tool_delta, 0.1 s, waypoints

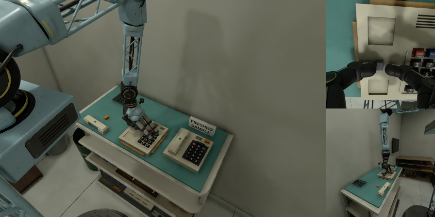R -132 846 755, 6 100 0, 85 -5 -53, 15, tips 0 -20 158, 30 123 158, 0 18 161, -30 125 157. Base. Camera 896, 2 68 74, 100 -3 0

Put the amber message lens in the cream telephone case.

R500494490500501499501t500500500i500500500m500500500r500498501 B500500500
